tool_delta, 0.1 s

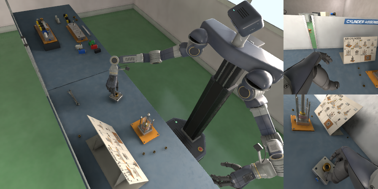R -76 1054 904, 17 98 -4, -24 0 -97, 28, tips 15 17 124, 15 76 125, 6 44 74, -10 40 66, -21 39 60. L 441 810 272, -43 79 44, 71 0 71, 69, tips 15 -4 125, 24 -89 125, 6 -88 125, -10 -40 66, -21 -39 60. Base. Camera 1122, 9 76 65, 99 -11 0

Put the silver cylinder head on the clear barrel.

R498500515500499499501t500500500i501500500m500500500r499500500l500500500 L500500500500500500501t500500500i500500500m500500500r500500500l499500499 B500500500
